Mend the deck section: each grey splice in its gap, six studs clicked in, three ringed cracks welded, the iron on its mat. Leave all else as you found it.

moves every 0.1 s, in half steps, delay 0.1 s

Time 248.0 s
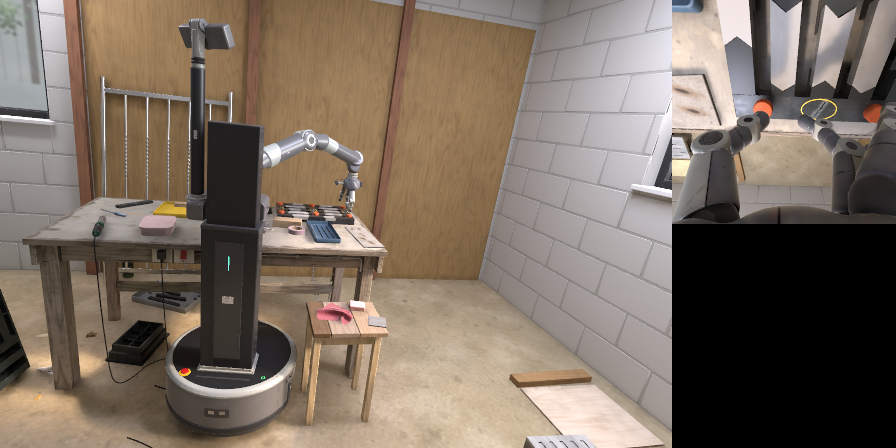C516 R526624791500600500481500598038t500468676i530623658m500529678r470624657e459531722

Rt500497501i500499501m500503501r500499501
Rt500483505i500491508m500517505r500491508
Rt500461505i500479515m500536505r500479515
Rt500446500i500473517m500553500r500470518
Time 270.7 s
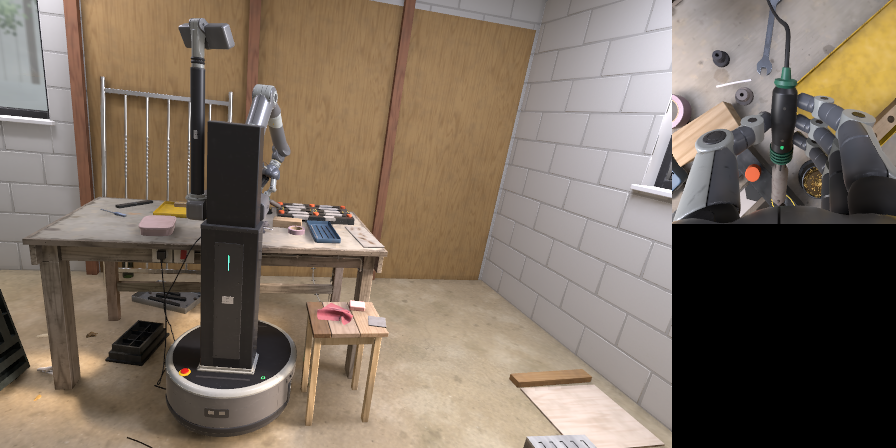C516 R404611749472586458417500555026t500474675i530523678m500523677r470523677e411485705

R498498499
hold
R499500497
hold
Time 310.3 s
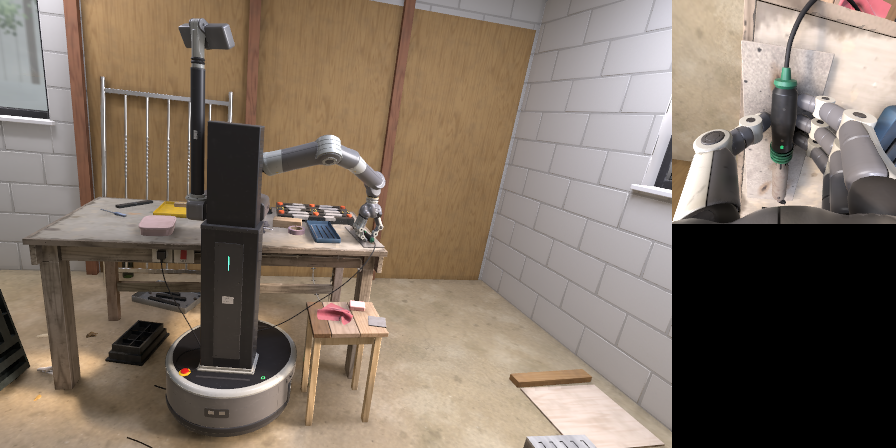C516 R550638701501600500406501466031t500471676i530525678m500525678r470525678e491531631

Rt500494500i500507500
Rt500495500i500506500m500507500r500506500
hold
Rm500502500
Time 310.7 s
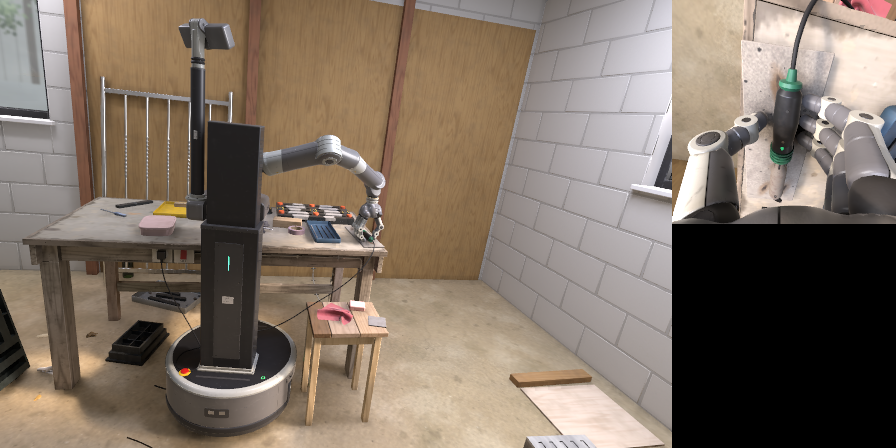C516 R550638701501600500406501466044t500465676i530533678m500532678r470532678e491531631

R498486499t500491500i500509500m500510500r500509500
R498464499t500485500i500514500m500518500r500515500
R500440500i500513500m500514500
R500422500t500491500m500507500e484462500
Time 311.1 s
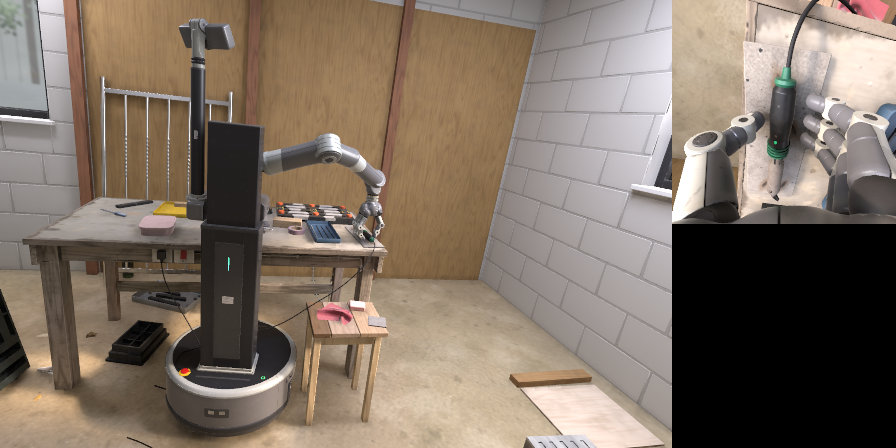C516 R550635701501600500406501465059t500459676i530540678m500541678r470539678e490529631

R500410500e479458499
R500408500e477456503
R500416500500502500500e480464502
R501438498500504500500e483470501
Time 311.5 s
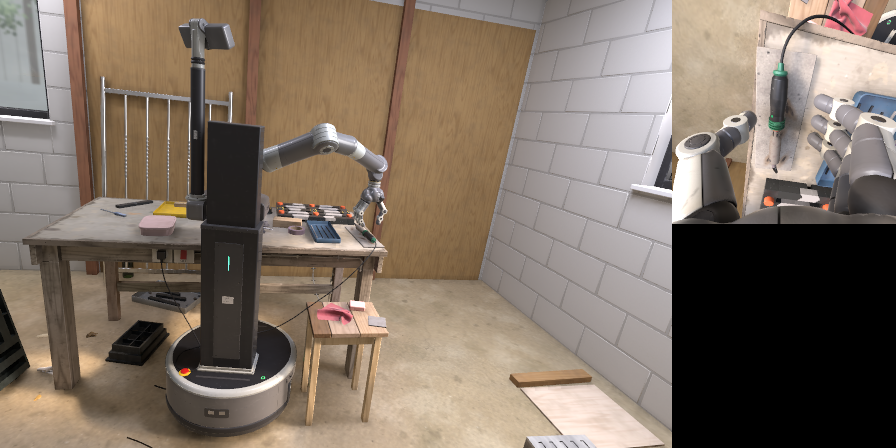C516 R550616701501600500406501466075t500450676i530547678m500548678r470548678e486520630

R501470498
R501492498
hold
hold
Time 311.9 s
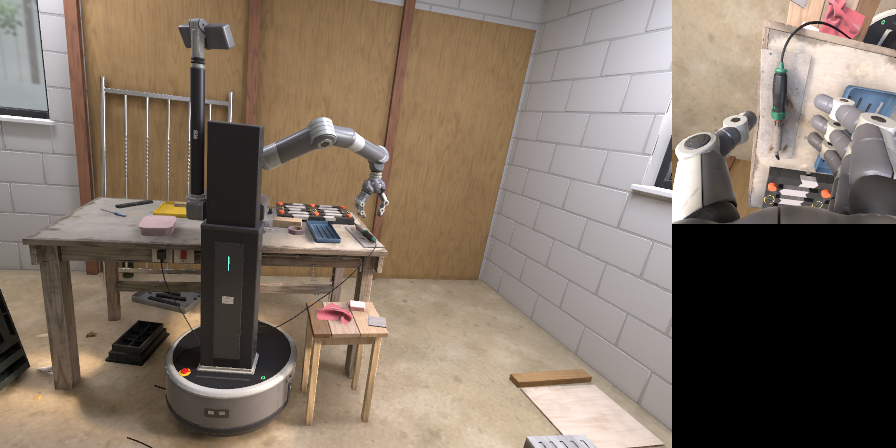C516 R550608701501600500406501467075t500450676i530547678m500548678r470548678e483516631

hold
hold
hold
hold
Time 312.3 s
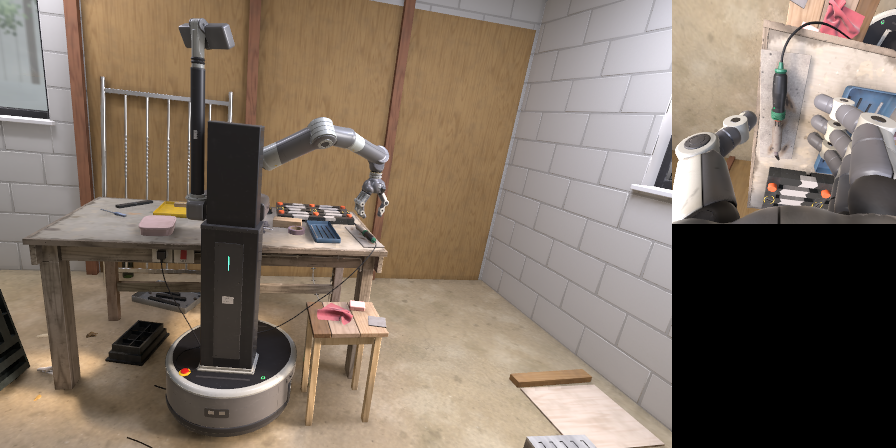C516 R550608701501600500406501467075t500450676i530547678m500548678r470548678e483516631

R468494518498504499500
R436488536497506498500
R416480545496508500500
R410480548496508500500
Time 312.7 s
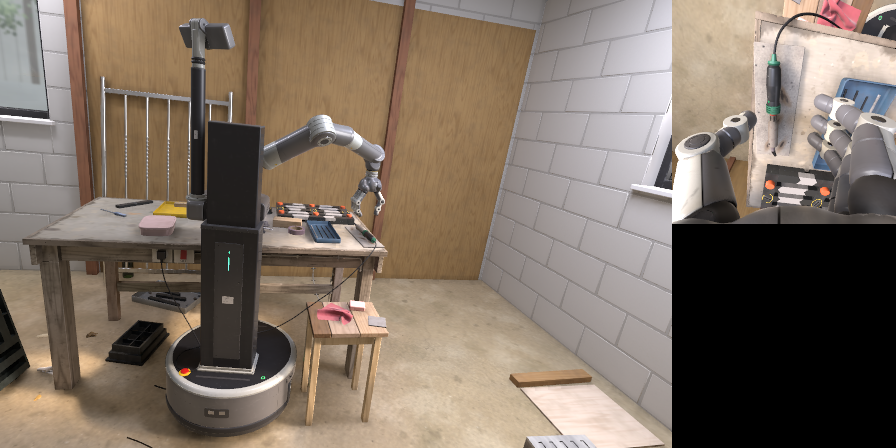C516 R543607705502600499405501470075t500450676i530547678m500548678r470548678e481512632

R410482548496508500500e480468518
R409482550495508501500e482474522
R409482550495510501500e483474527
R409482550496510500500
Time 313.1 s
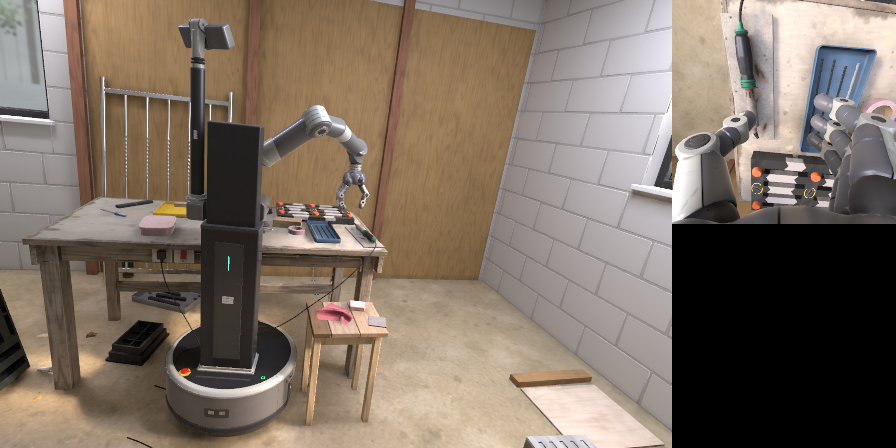C516 R523602715502600495403501476075t500450676i530548678m500548678r470548678e476504636

R408482551497508501500
R409480550496508502500
R410480548495508501500e486482538
R409482550496508500500e488486539
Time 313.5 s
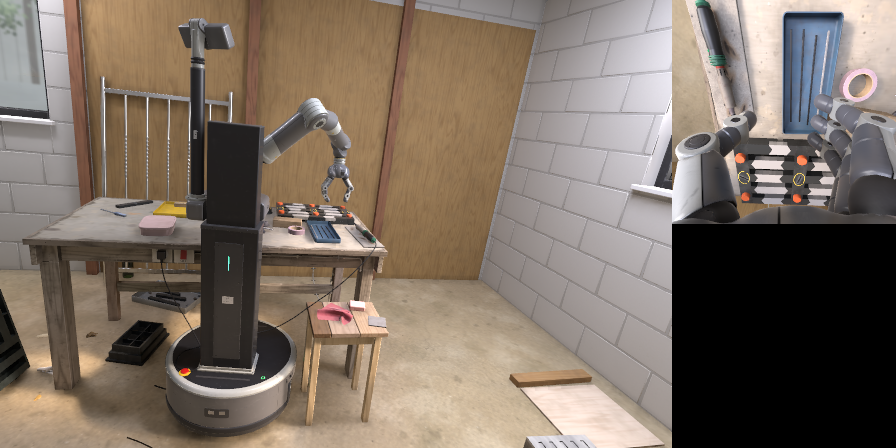C516 R503598727502600492401501483075t500450676i530548678m500548678r470548678e472498644

R409482550496510500500
R411482549496510502500
R409482550496508502500
R412482547496508500500e487492548
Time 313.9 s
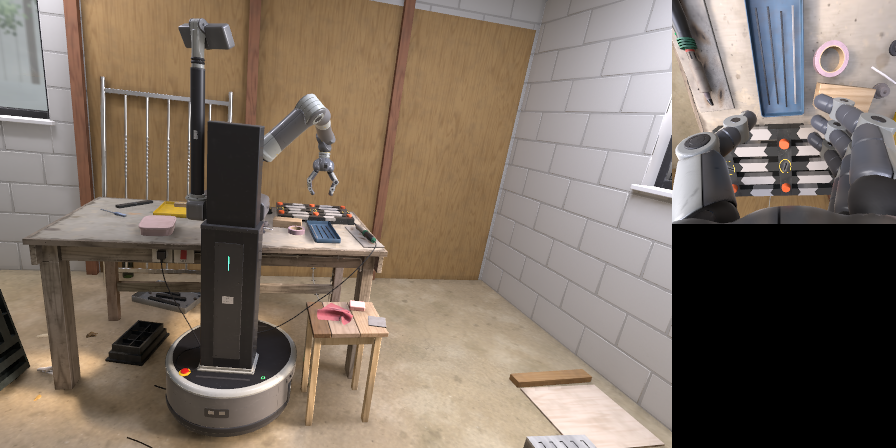C516 R483594738502599488400501490075t500450676i530548678m500548678r470548678e468494653

R423484542497508501500
R440488533497506501500
R465494519
hold
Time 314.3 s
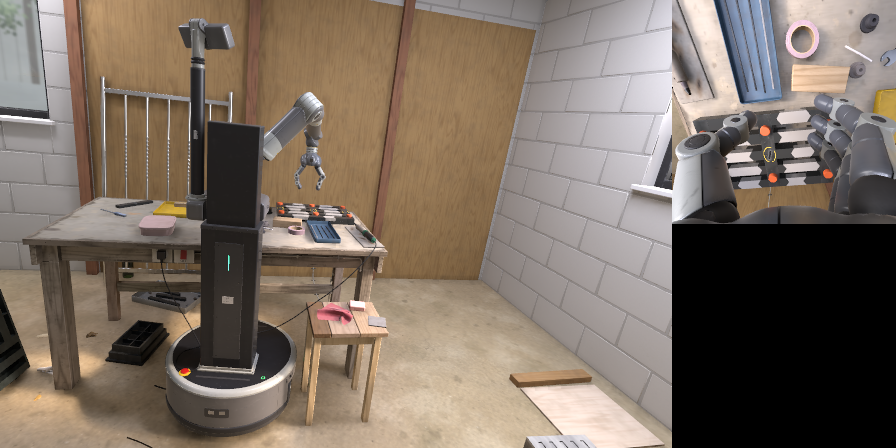C516 R466591747502599485400501496075t500450676i530548678m500548678r470548678e465492663

hold
hold
B500500499
B498500495
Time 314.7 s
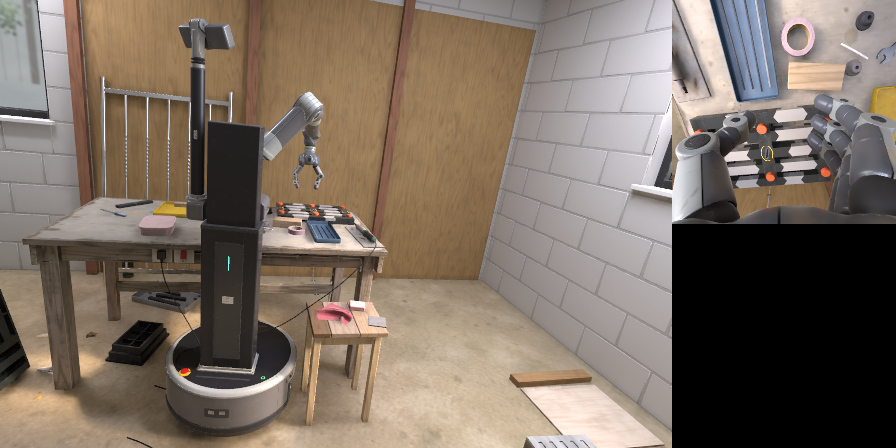C516 R465591748501599485400501496075t500450676i530548678m500548678r470548678e465492664

B493500486
B487500475
R502498497 B483501465
B479501455
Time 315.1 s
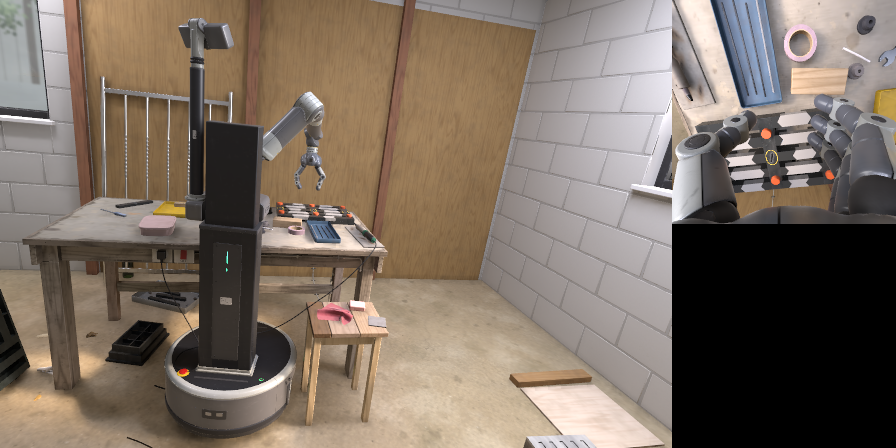C516 R469591742501599485400501500075t500450676i530548678m500548678r470548678e466492659

B474501448
R501500498 B470502441
B468502434
B465502430
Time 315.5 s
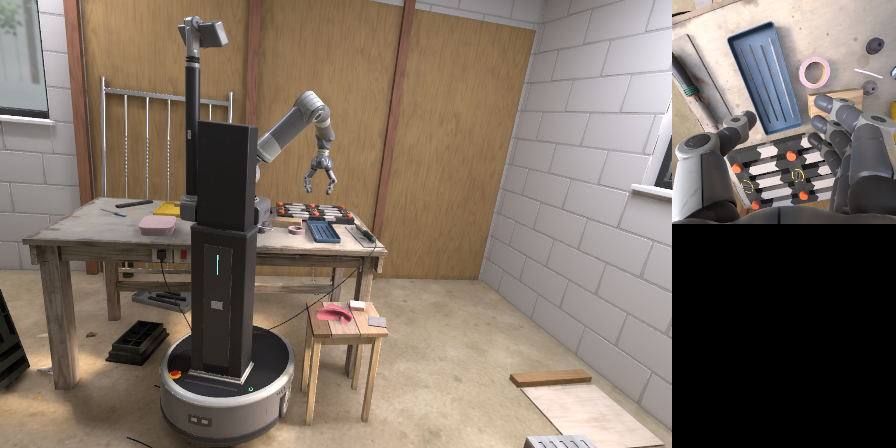C516 R485591720498599485401501515075t500450676i530548678m500548678r470548678e468492637

R500498500500502500500 B463503426
R499498497 B461503422
B461503422
B460503422
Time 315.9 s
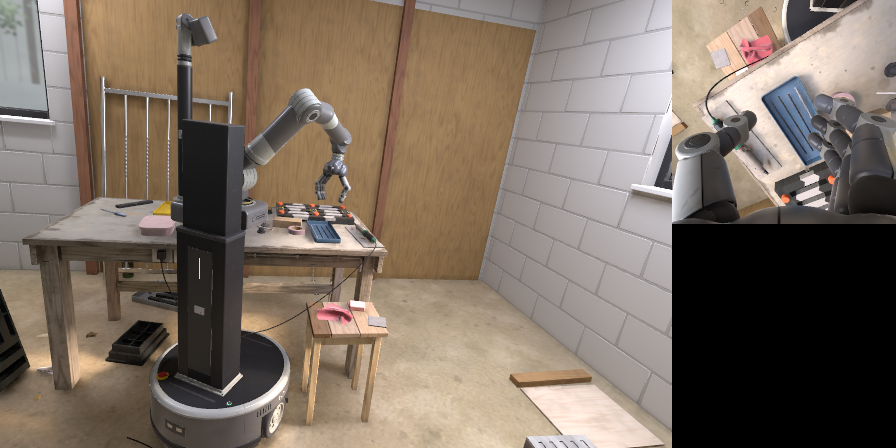C516 R501591682495599486408501538075t500450676i530548678m500548678r470548678e466492606

B461503423
B462503426
B464503429
B467503434
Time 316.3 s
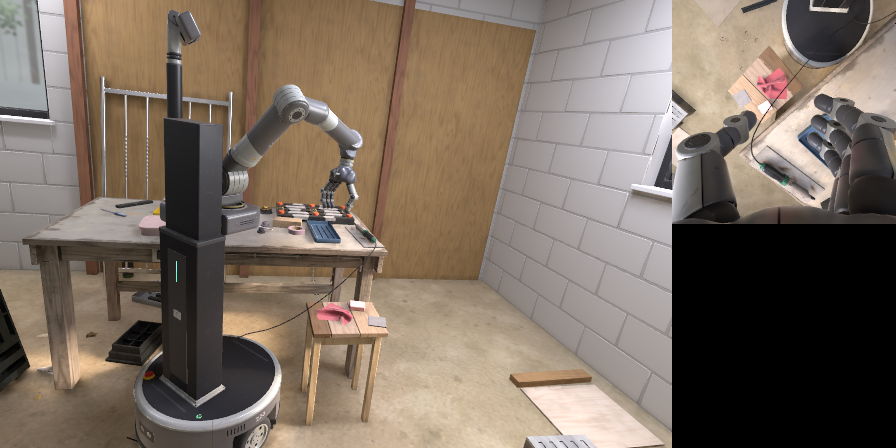C516 R508591641491599488419500559075t500450676i530548678m500548678r470548678e456492575

B470502441
B473502449
R500500504 B477502456
B482501465
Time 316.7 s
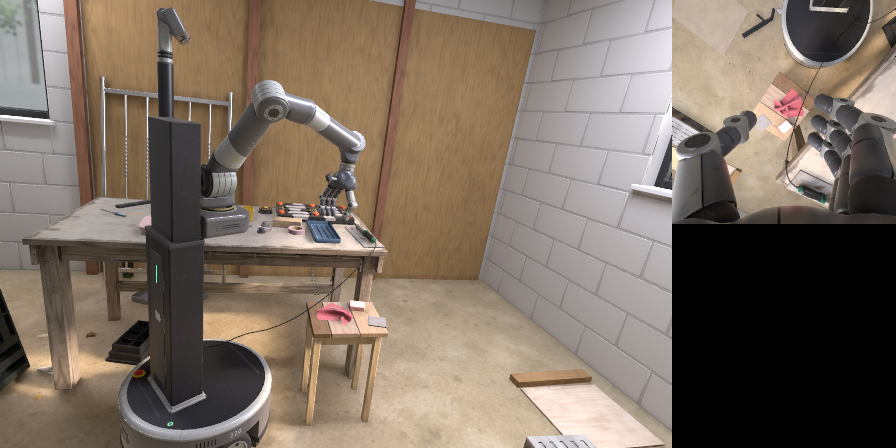C516 R506591608489599489432500573075t500450676i530548678m500548678r470548678e442492553

R501500503500498500500 B487501475
B492501482
R499500502 B496501491
B494501497
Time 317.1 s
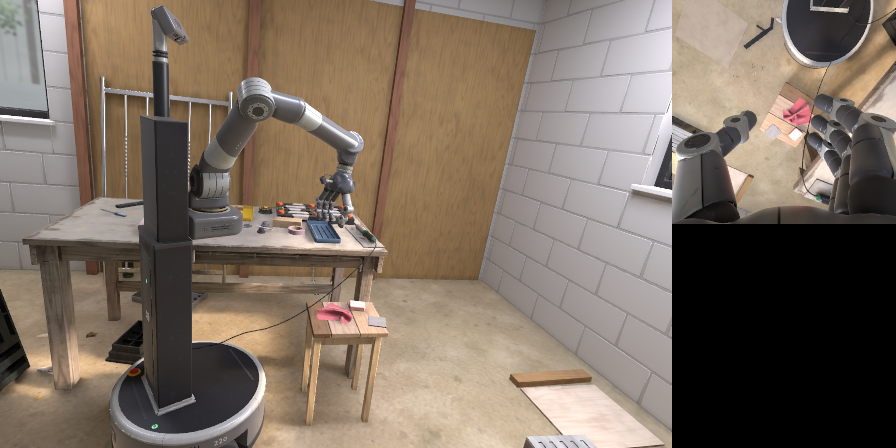C516 R503591593489599491438500578075t500450676i530548678m500548678r470548678e435492544

B485501499
B473501501
B462500504
B453500505
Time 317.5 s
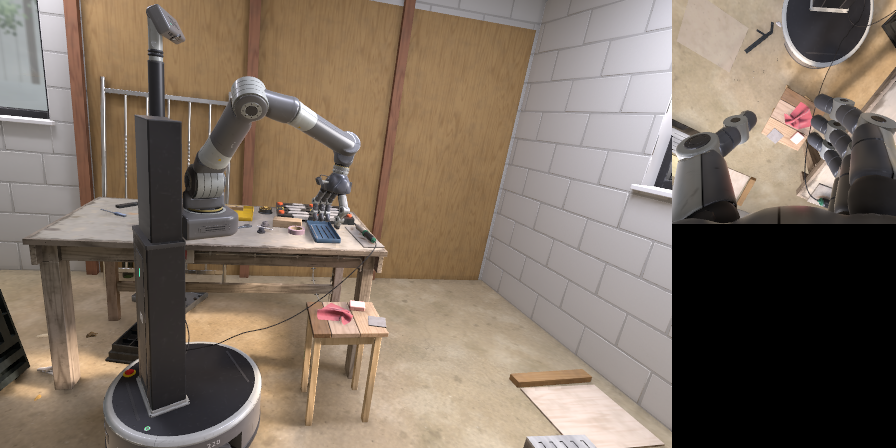C516 R498591587488599490439500579075t500450676i530548678m500548678r470548678e430492539

B446500503
B440500503
B436500503
B435500503
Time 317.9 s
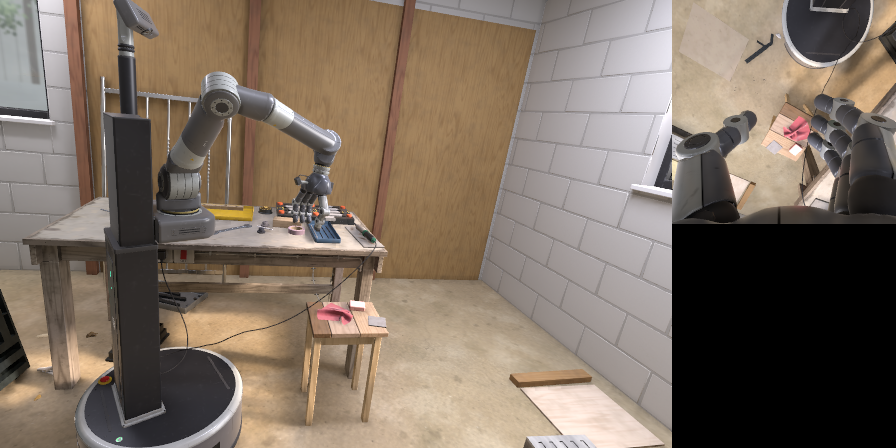C516 R479591574488599490438500579075t500450676i530548678m500548678r470548678e411492525

B437500502
B441500502
B446500502
B454499502
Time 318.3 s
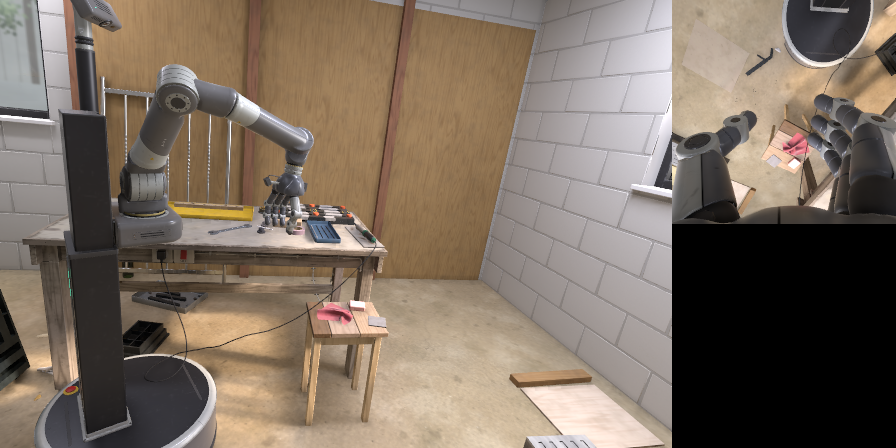C516 R457591557489599490438500579075t500450676i530548678m500548678r470548678e389492508

B463499502
B474499500
B485499500
hold
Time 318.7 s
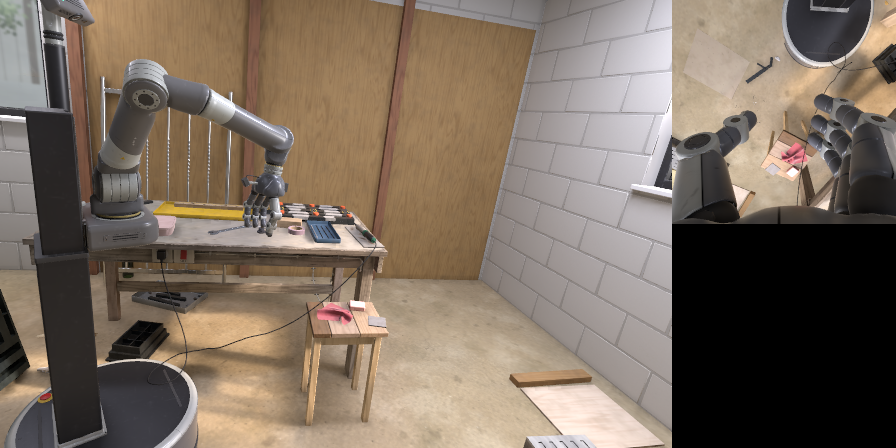C516 R444591547489599490438500578075t500450676i530548678m500548678r470548678e376492498

hold
hold
hold
hold
